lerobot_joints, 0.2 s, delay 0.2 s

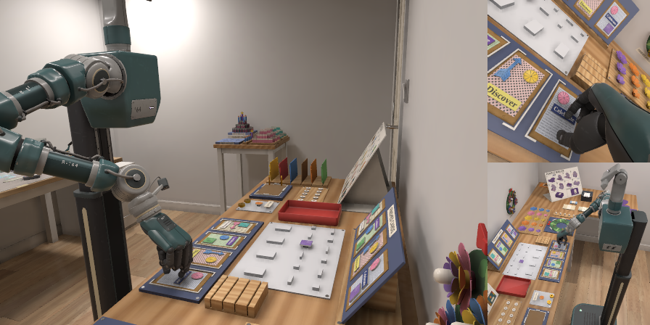R joints -15 75 -28 124 20 -48 64, 352 -293 21, -11 0 -99, 99 -5 -11, 11, tips 15 28 125, 15 64 125, 7 43 73, -10 40 64, -22 39 59. Torso joints 776. Base. Camera 740 -919 420, -31 93 -21, 95 31 -4
{"j1.pos": -14.7, "j2.pos": 75.1, "j3.pos": -28.1, "j4.pos": 123.9, "j5.pos": 20.0, "j6.pos": -48.0, "j7.pos": 64.5, "grip.pos": 12, "thumb_x.pos": 15.3, "thumb_y.pos": 27.6, "thumb_z.pos": 124.7, "index_x.pos": 15.4, "index_y.pos": 64.2, "index_z.pos": 125.0, "middle_x.pos": 6.7, "middle_y.pos": 43.2, "middle_z.pos": 73.1, "ring_x.pos": -9.9, "ring_y.pos": 40.3, "ring_z.pos": 63.6, "little_x.pos": -21.8, "little_y.pos": 39.4, "little_z.pos": 59.0, "t1.pos": 776.0, "forward.pos": 0.0, "left.pos": 0.0, "turn_left.pos": 0.0}

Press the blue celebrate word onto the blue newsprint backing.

{"j1.pos": -14.6, "j2.pos": 75.2, "j3.pos": -28.2, "j4.pos": 123.8, "j5.pos": 20.6, "j6.pos": -48.0, "j7.pos": 64.3, "grip.pos": 22, "thumb_x.pos": 15.3, "thumb_y.pos": 20.6, "thumb_z.pos": 123.7, "index_x.pos": 14.3, "index_y.pos": 76.0, "index_z.pos": 125.1, "middle_x.pos": 6.7, "middle_y.pos": 43.2, "middle_z.pos": 73.9, "ring_x.pos": -9.9, "ring_y.pos": 40.3, "ring_z.pos": 65.6, "little_x.pos": -21.6, "little_y.pos": 39.4, "little_z.pos": 59.3, "t1.pos": 775.5, "forward.pos": 0.0, "left.pos": 0.0, "turn_left.pos": 0.0}
